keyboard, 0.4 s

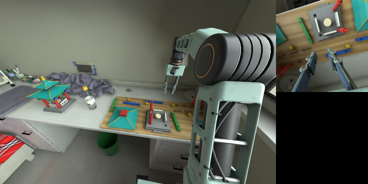R 212 364 513, -1 100 -1, -99 0 15, 35. Base. Camera 589, 0 59 80, 100 0 0

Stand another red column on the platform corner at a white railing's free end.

> d91 f8 w20
